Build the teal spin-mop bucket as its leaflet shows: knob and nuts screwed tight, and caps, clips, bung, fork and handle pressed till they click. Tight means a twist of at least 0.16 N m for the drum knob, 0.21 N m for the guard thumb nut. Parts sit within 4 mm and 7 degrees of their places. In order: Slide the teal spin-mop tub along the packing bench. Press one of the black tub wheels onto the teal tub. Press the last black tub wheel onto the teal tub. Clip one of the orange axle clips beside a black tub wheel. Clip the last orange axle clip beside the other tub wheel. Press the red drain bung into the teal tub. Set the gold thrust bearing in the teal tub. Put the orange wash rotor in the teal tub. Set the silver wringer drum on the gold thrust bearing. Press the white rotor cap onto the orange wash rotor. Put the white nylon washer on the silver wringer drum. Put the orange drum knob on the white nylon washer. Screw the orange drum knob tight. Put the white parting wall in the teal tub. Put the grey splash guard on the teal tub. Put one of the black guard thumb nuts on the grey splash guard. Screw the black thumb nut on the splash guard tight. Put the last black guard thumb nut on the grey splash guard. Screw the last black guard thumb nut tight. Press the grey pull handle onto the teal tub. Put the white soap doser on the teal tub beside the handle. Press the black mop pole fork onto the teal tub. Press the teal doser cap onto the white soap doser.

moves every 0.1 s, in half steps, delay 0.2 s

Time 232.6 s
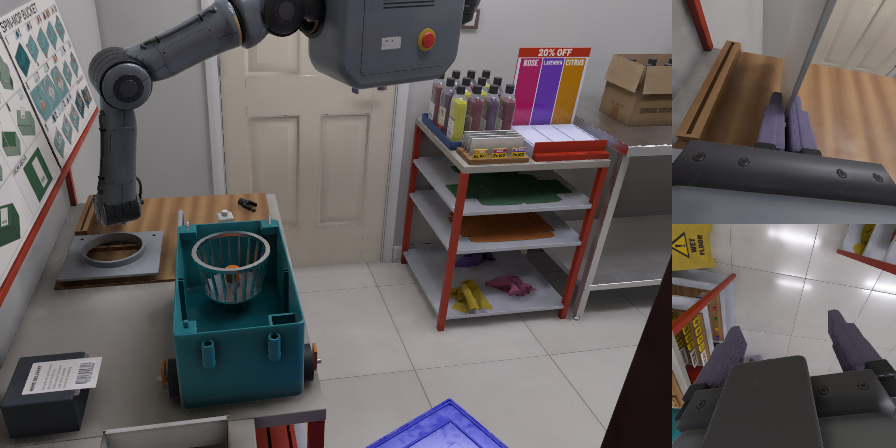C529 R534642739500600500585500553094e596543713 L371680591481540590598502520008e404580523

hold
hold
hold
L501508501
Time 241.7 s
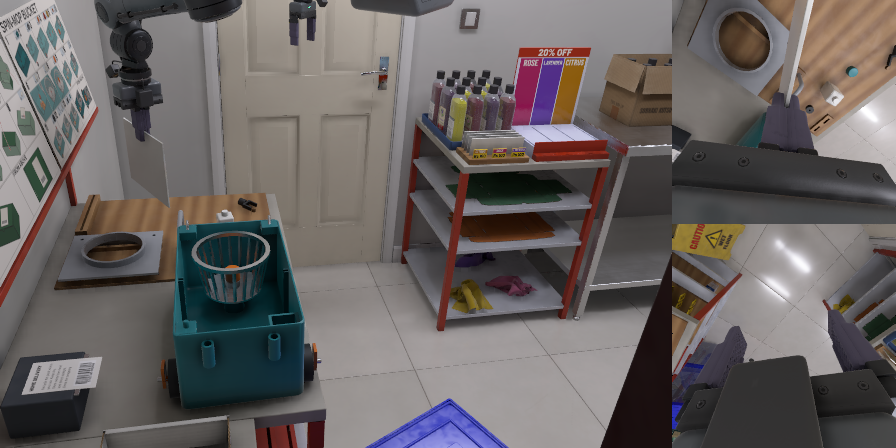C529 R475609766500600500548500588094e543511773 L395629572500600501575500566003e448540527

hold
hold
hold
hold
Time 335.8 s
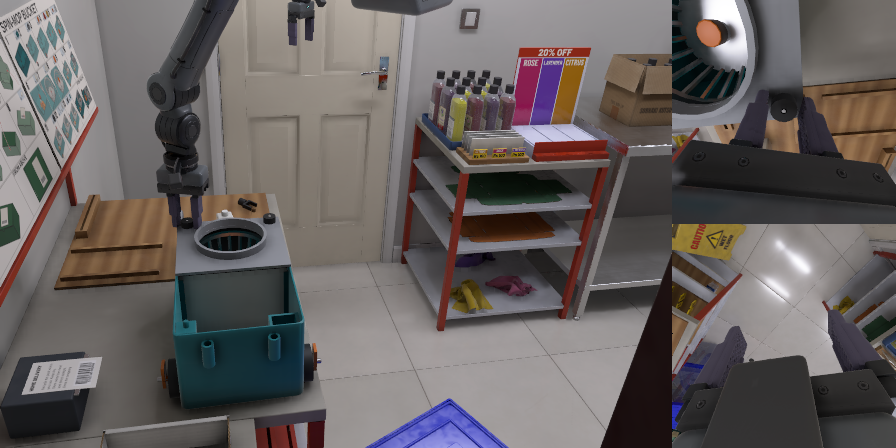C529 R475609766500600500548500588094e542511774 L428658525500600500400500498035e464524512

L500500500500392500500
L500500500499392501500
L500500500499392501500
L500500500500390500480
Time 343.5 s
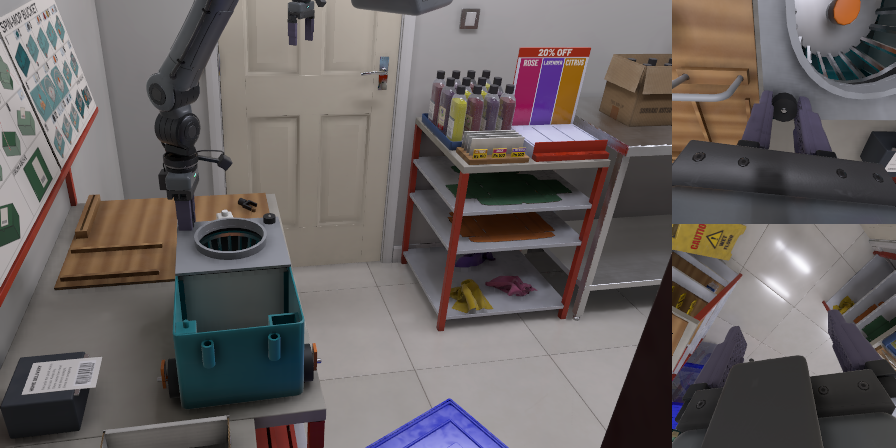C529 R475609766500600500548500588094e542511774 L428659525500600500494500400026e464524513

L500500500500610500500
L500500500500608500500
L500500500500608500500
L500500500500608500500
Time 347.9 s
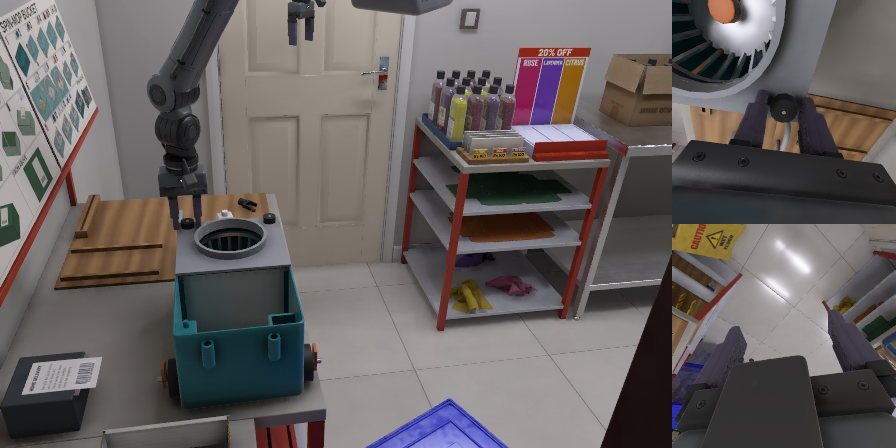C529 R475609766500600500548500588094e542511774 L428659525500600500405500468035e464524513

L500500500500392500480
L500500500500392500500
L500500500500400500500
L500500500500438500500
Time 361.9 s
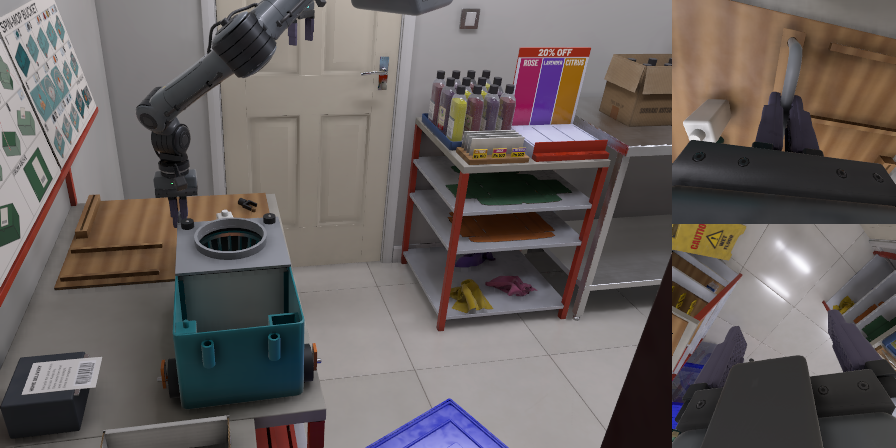C529 R475609766500600500548500588094e542511774 L415678559502600496402501480010e462563528

L499456499
L501448499
L505442493500504500500
L507438483500506500500
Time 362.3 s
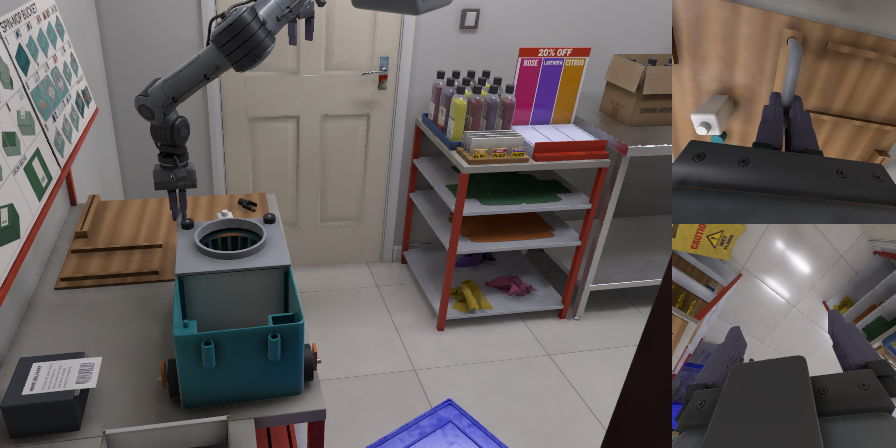C529 R475609766500600500548500588094e542511774 L415672559502600496402501479010e462559526

L513426472500510500500
L515414468500512500500
L515414468501512499500
L514422471501512499500
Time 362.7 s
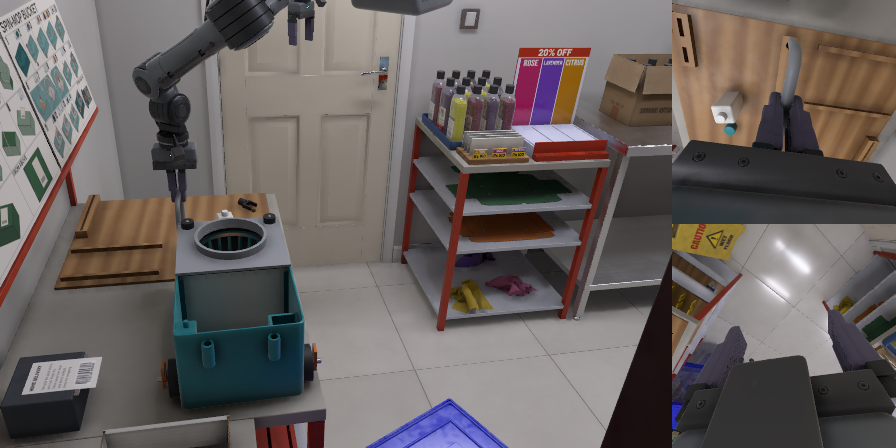C529 R475609767500600500548500588094e542511774 L417657556501600495401500484010e462546519

L513436475501510499500
L511446479501508499500
L510452478500508500500
L513454472500510500500
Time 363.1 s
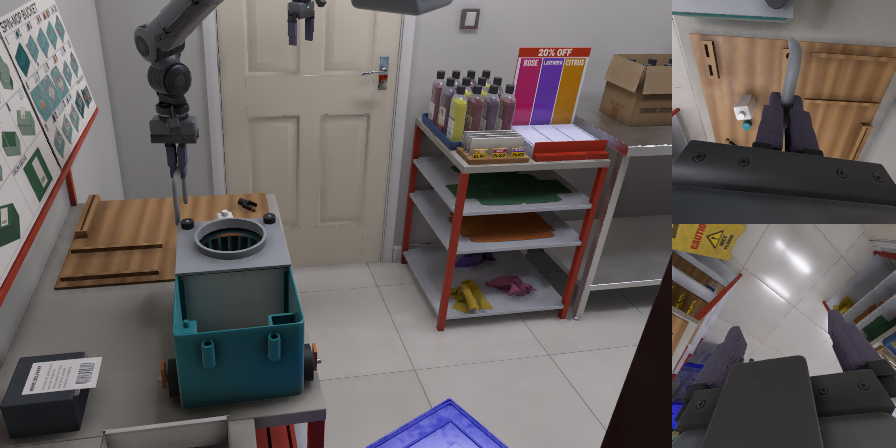C529 R475609766500600500548500588094e542511774 L420640549501600496400501493010e462524514

L519464461500514500500
L524476446500520500500
L531488432501526499500
L535494423501528499500
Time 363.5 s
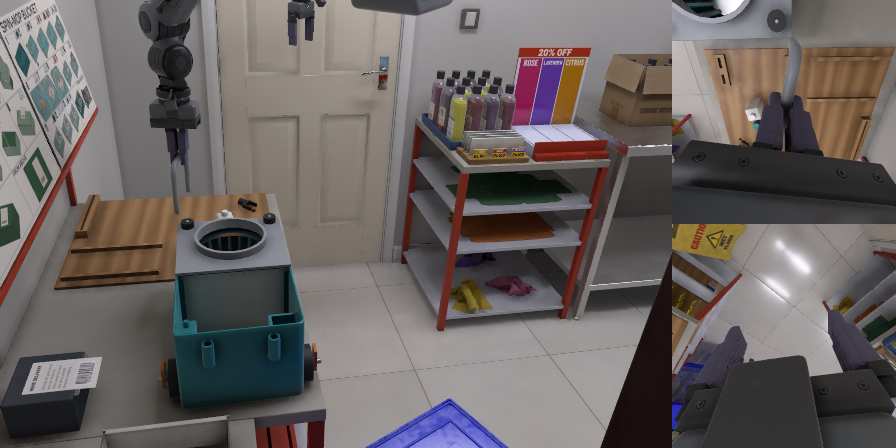C529 R475609766500600500548500588094e542511774 L423630543501600496400501501010e462505515

L540496416500530500500
L542496415501532501500
L537496421501530501500
L531498432500526500500
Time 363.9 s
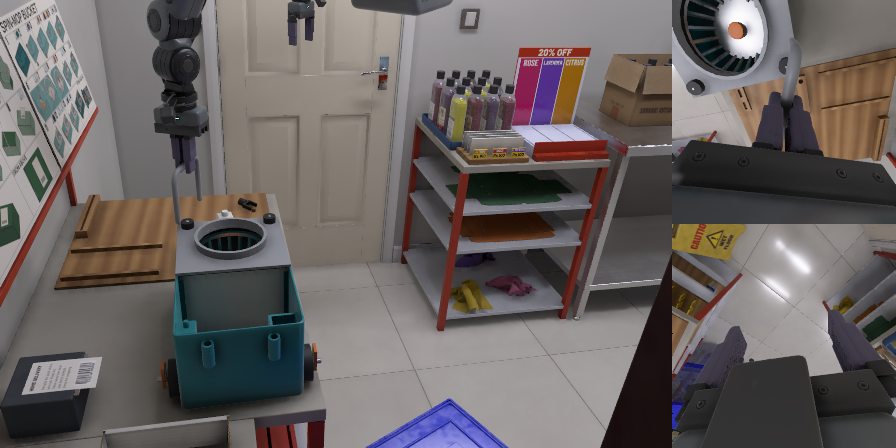C529 R475609766500600500548500588094e542511774 L431628526500600496403501523010e465492517

L526500448500520500500
L521500460500516500500
L511500477
hold
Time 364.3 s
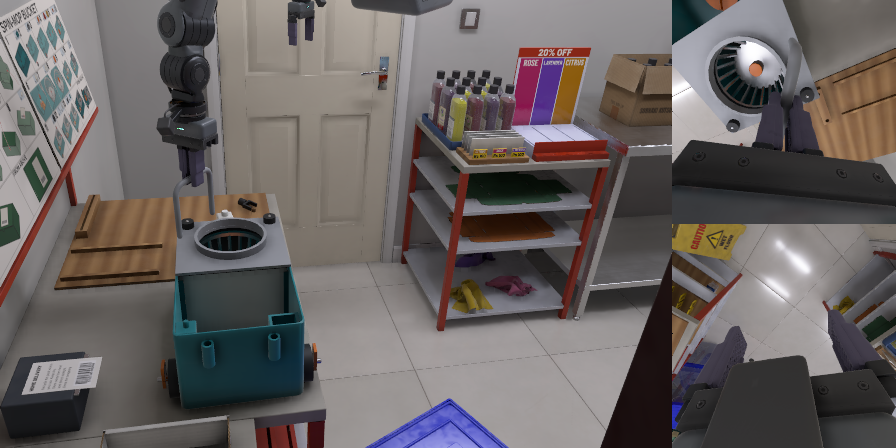C529 R475609766500600500548500588094e542511774 L438628511499600497409500542010e466487518

hold
hold
hold
hold
L501500501
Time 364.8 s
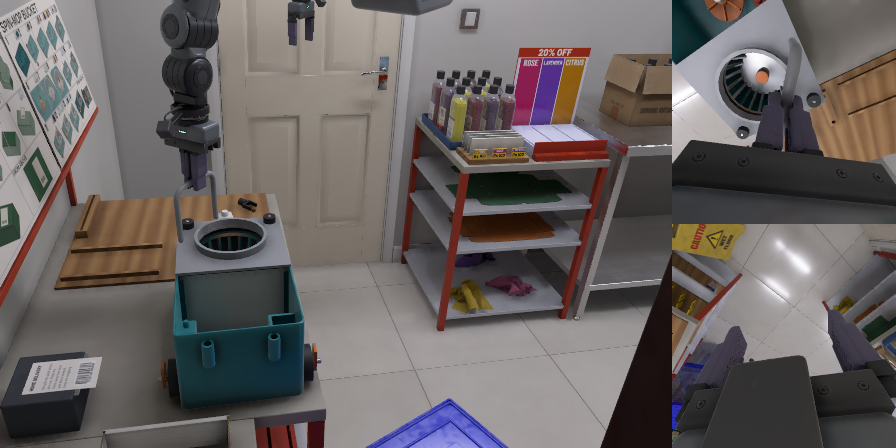C529 R475609766500600500548500588094e542511774 L439628508499600497411501545010e466487518

hold
L499500501
hold
L500500500
hold
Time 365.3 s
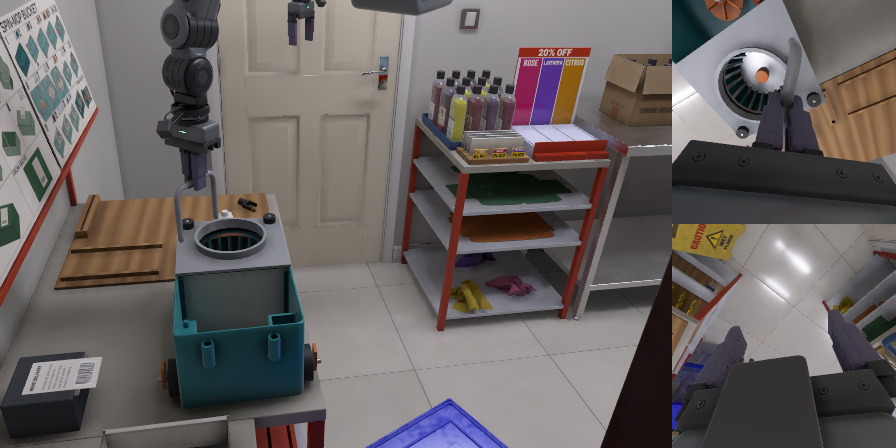C529 R475609766500600500548500588094e542511774 L439628508499600497411501545010e466487518

Le494498505
Le482494513
Le476494519
Le475494520
hold
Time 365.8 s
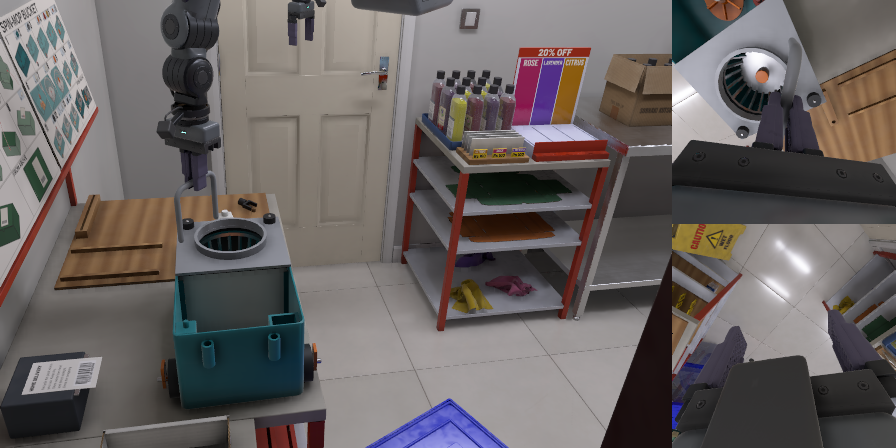C529 R475609766500600500548500588094e542511774 L439628508499600497411501545010e464487520

Le491498508
hold
hold
hold
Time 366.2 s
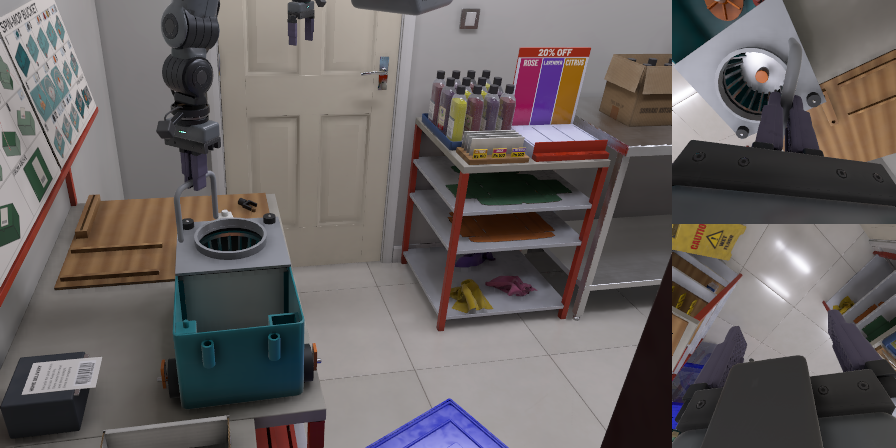C529 R475609766500600500548500588094e542511774 L439628508499600497411501545010e461486523

hold
L510500475500510500500
L524500449500520500500
L535498428500528500500
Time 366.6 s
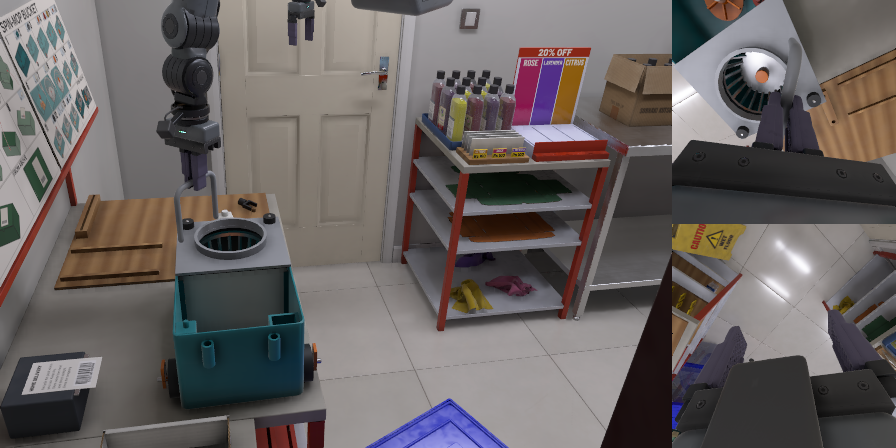C529 R475609766500600500548500588094e542511774 L439628508499600497411500546010e461486523

L537498419500532500500
L537500421500528500500
L534502430500526500500
L534502430500528500500
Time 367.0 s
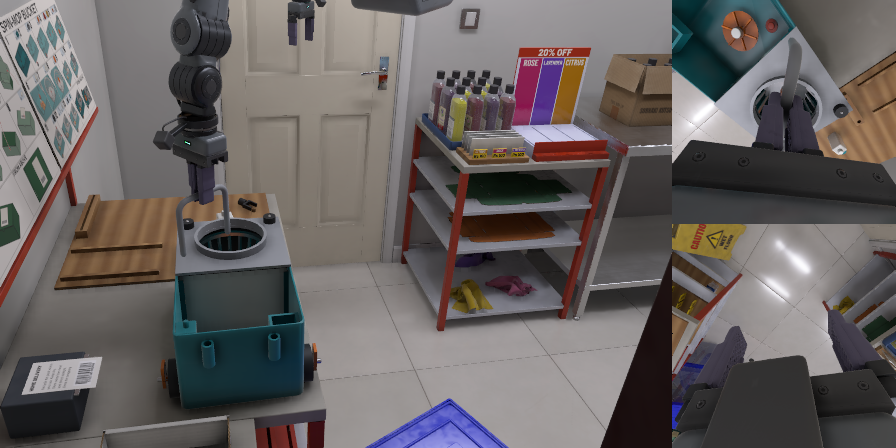C529 R475609766500600500548500588094e542511774 L446627491499600498423501564010e461487522

L537504424500528500500
L542508415500532500500
L543510410500534500500
L543510408500534500500
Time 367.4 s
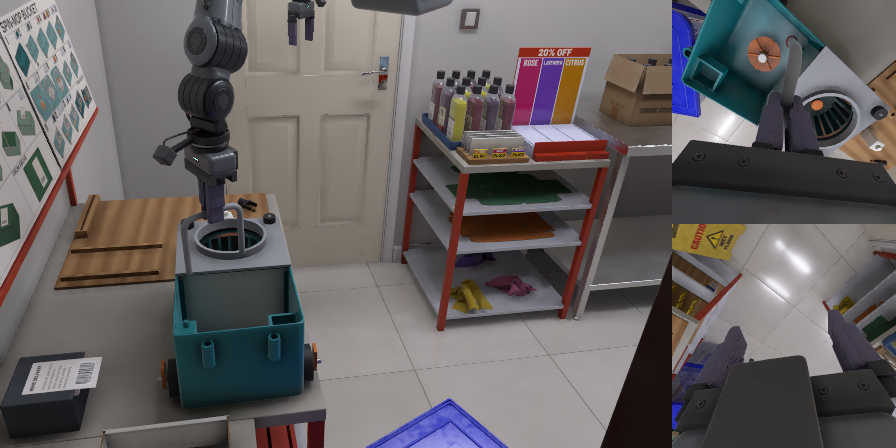C529 R475609766500600500548500588094e542511774 L454628475499600498439501579010e462493519

L543510408499534499500
L540512413499532499500
L537514421500528500500
L531522435500524500500
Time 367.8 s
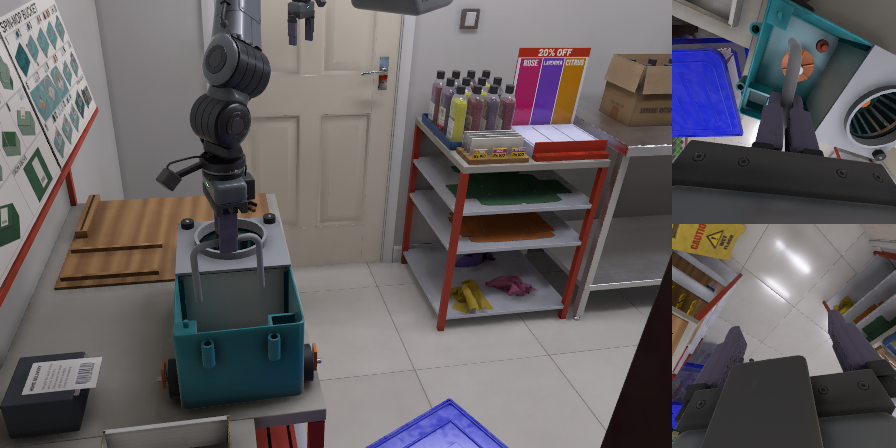C529 R475609766500600500548500588094e542511774 L464631454500600499462501592010e465506513

L522532453499518501500
L510534475499510501500
L505530490500504500500
L499520499
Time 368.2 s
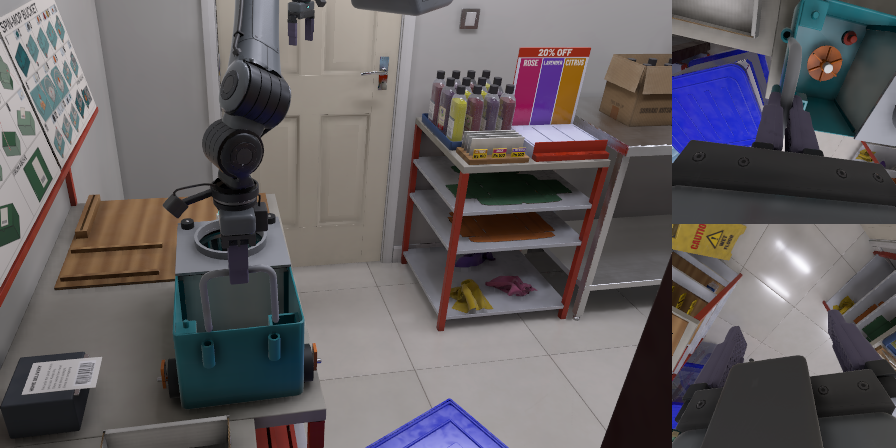C529 R475609766500600500548500588094e542511774 L470636442500600499478501598010e472526508

hold
hold
L501522510502500496500
L504528513503498492500
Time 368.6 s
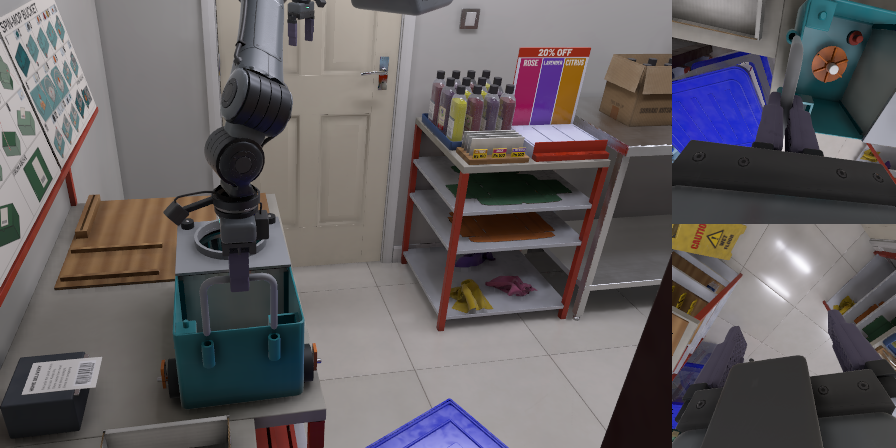C529 R475610766500600500548500588094e542511774 L470637440499600499479501598010e475531508

L503536516505498490500
L505540517505498493500
L503540521
hold
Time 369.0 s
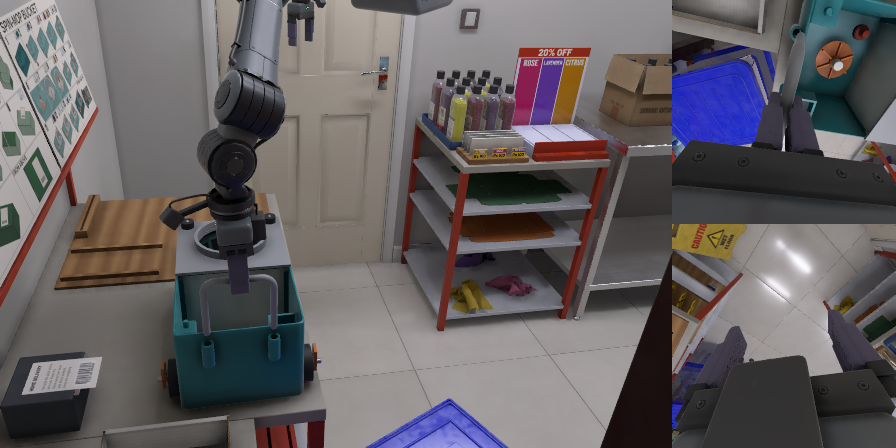C529 R475610765500600500548500588094e542511774 L470638439505600499479502598011e475532508

hold
hold
L503534524
L504536529507498502500
L505538530
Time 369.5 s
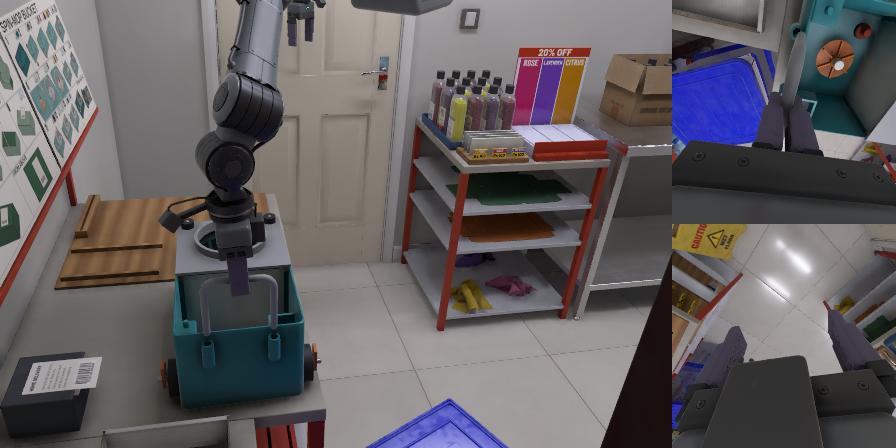C529 R475610766500600500548500588094e542511774 L470639439506600499479502598010e476534508

L507540526
L507544526
L507550526
L507554526
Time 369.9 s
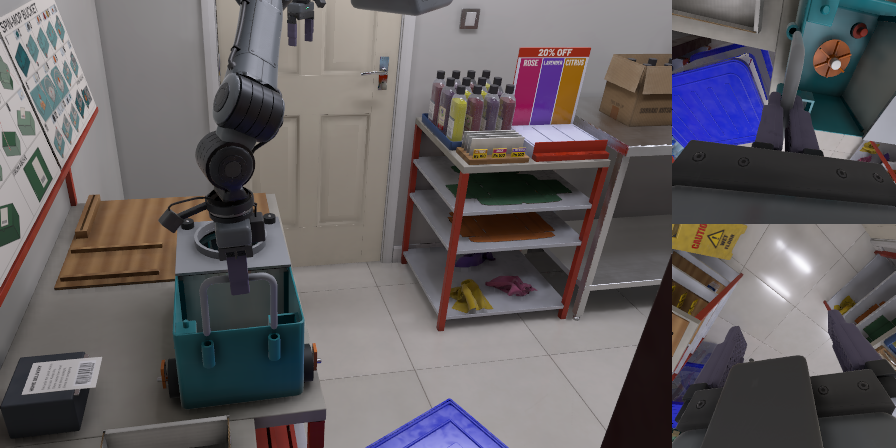C529 R475610765500600500548500588094e542511774 L470639440505600500479501598010e475534508

L507558529
L507562532
L506566537
L506570540
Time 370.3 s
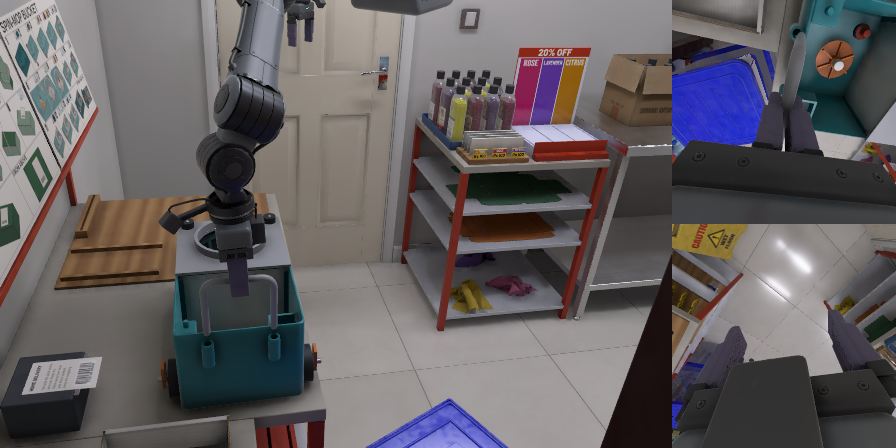C529 R475610765500600499548501588094e542511774 L470639439505600499479502598010e476535508

L502510514500500500500
L502510517
L501512507501500499500
hold
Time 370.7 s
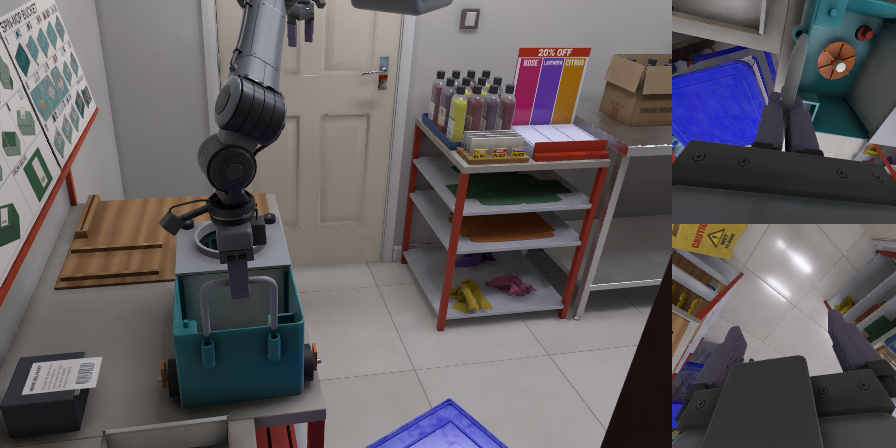C529 R475610766500600500548500588094e542511774 L471639439505600499479502598010e476534507

hold
R500500503 L501510507
L501506507
hold
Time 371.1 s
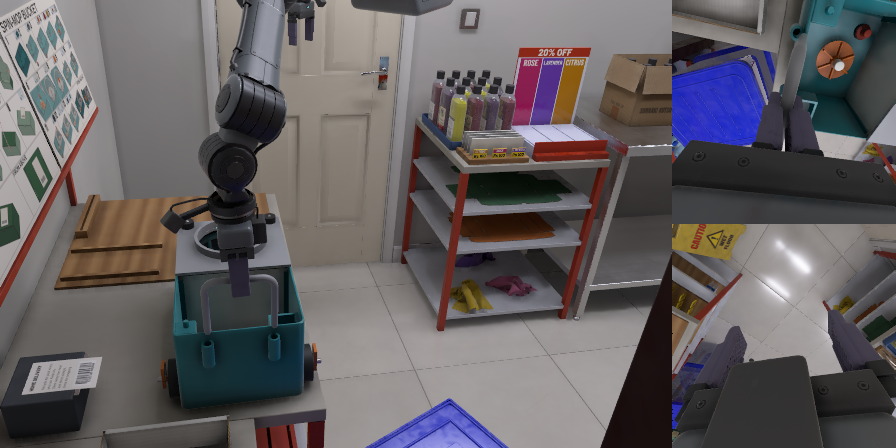C529 R475609766500600500548500588094e542511774 L471639439505600499479502598010e476534508

hold
hold
L500508508501500501500
L498508510
L497508511501498504500
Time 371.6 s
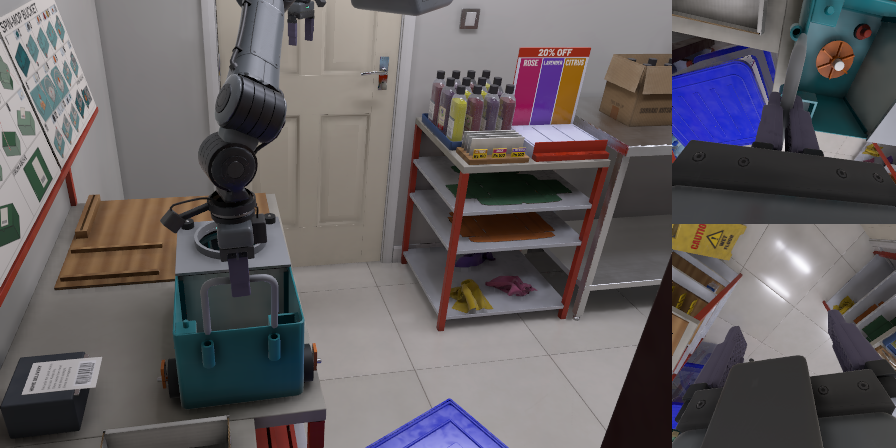C529 R475609766500600500548500588094e542511774 L471639439505600499479502598010e476534508

L495510512
L495514512501500504500
L497518511
L497522511
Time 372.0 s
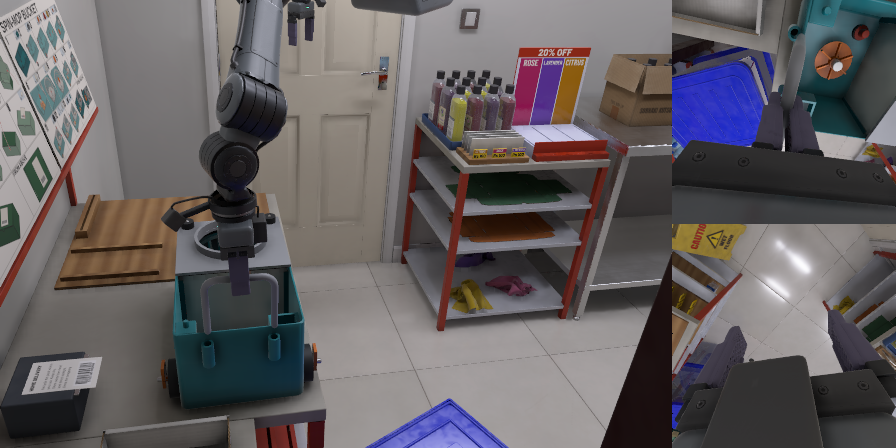C529 R475609766500600500548500588094e542511774 L470639440504600499480502598010e475532508

L497528511
L497532511
L497536511
L496542514
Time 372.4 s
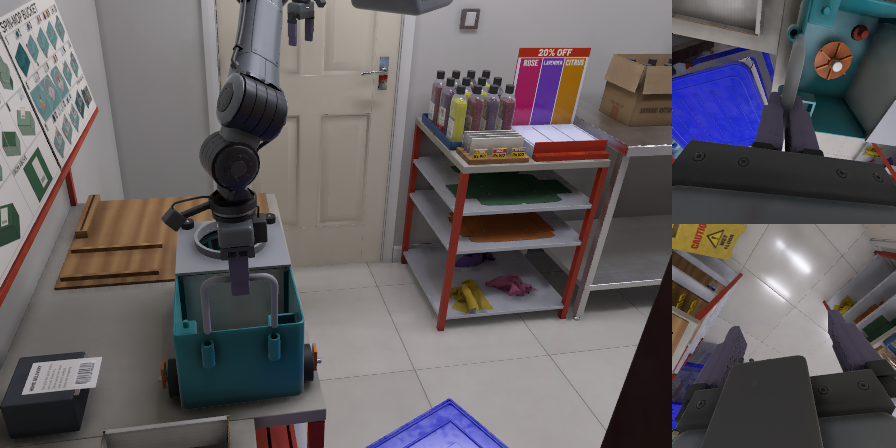C529 R475610766500600500548500588094e542511774 L470639440503600499480502598010e475532508

L495546518
L495550521
L499506511500500500500
hold
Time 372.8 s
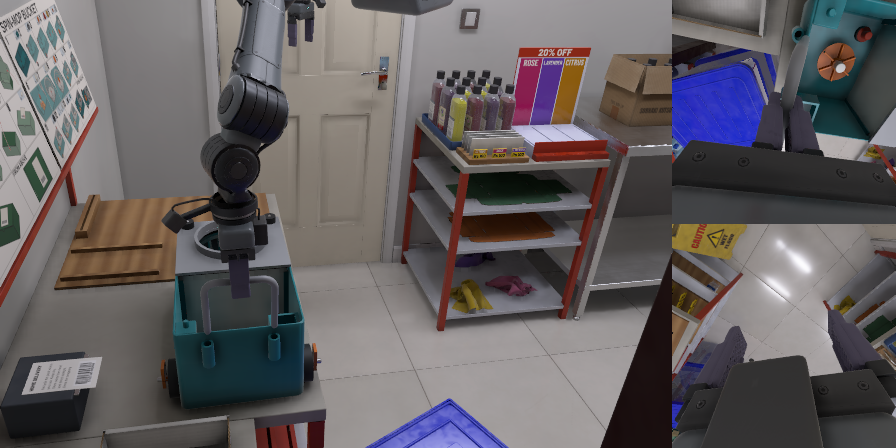C529 R475610765500600499548500588094e542511774 L471639438503600498480503598010e476534508

hold
hold
hold
hold
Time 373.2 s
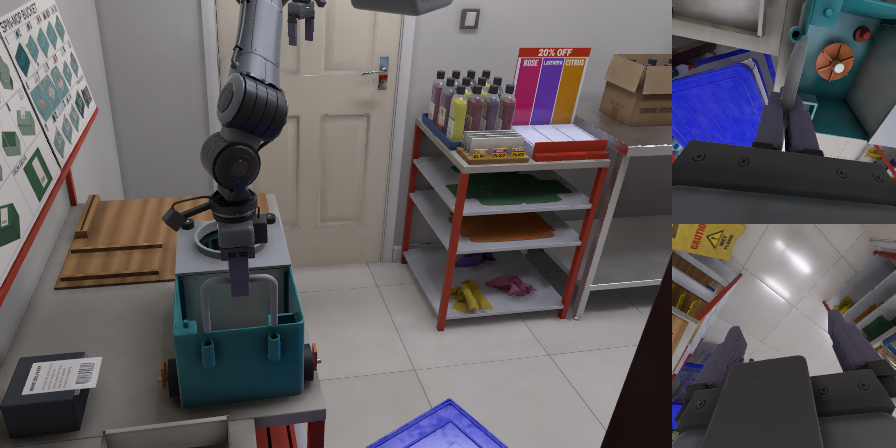C529 R475610766500600500548500588094e542511774 L470639439503600498480503598010e475532508

L500506503
hold
hold
L500502503
